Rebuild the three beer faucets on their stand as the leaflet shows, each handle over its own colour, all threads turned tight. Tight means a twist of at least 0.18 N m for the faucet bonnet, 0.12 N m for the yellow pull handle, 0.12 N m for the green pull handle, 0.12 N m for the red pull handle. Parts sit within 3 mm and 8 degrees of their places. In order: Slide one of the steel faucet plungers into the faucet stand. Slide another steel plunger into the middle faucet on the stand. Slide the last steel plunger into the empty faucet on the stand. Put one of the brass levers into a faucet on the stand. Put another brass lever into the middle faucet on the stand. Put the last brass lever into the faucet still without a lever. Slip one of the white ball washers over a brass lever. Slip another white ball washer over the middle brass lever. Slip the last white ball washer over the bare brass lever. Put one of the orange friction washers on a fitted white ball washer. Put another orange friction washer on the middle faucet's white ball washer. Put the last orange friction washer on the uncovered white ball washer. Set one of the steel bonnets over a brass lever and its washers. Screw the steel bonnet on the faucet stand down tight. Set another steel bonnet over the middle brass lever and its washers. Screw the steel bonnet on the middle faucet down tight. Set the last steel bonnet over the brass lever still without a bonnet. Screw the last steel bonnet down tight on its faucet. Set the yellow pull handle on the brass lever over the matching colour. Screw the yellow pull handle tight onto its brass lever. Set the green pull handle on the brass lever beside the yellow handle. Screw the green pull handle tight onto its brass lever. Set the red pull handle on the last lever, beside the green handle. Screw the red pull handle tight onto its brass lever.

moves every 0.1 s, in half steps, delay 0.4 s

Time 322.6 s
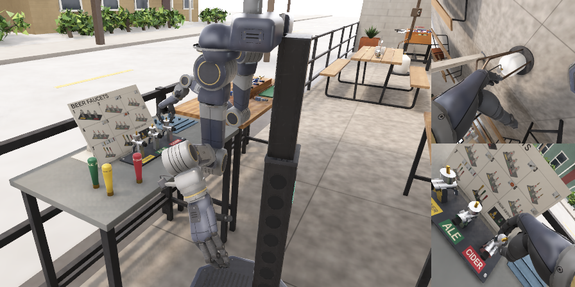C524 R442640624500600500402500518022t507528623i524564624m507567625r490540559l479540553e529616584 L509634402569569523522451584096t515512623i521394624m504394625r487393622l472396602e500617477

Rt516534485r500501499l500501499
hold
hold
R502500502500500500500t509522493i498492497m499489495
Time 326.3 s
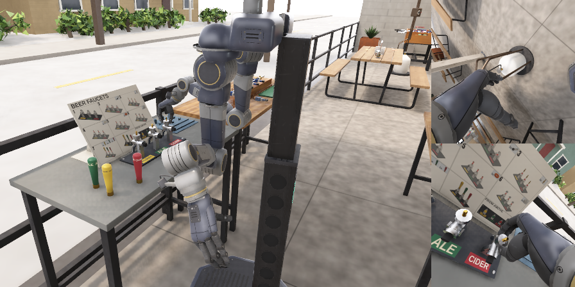C524 R442640624500600500413500548022t508528623i524563624m505567625r490542557l478541551e530617580 L509634402569569523522451584096t515512623i521394624m504394625r487393622l472396602e500617477

hold
R502500500500500500500
hold
Rt518536483i497486495
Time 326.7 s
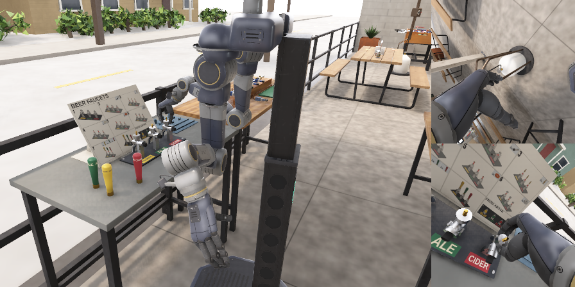C524 R442640624500600500412500548022t511528624i524564624m505567625r489543556l478542551e530617580 L509634403569569523522451584096t515512623i521394624m504394625r487393622l472396602e500617477

hold
hold
Rt510521493i498492497m500489496
Rt500502500i500499500m500499500
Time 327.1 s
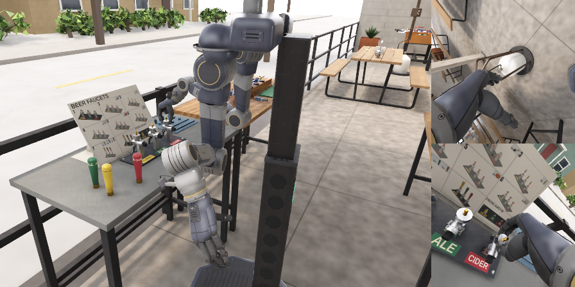C524 R442640624500600500412500547022t511528624i524564624m505567625r489543556l478542551e530617580 L509634403569569523522451584096t515512623i521394624m504394625r487393622l472396602e500617477

Rt499499500i500501500m500501500
Rt500498500i500502500m500502500
Rt501497500i500504500m500503500
Rt502494500i500506500m500505500r500499502l500500502
Rt503495500i500506501m501504500r500499504
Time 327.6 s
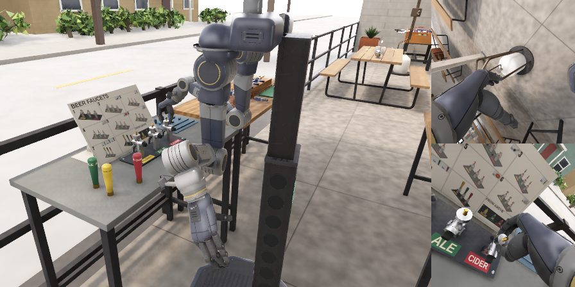C524 R442640624500600500412500547025t511527624i524565624m505568625r489543556l478542551e530617580 L509634403569569523522451584096t515512623i521394624m504394625r487393622l472396602e500617477

Rt503498500i500503501m501501500l501498505
Rr500499506l500499503
R502498500i499500500l501498504
Rt501501501r500499505
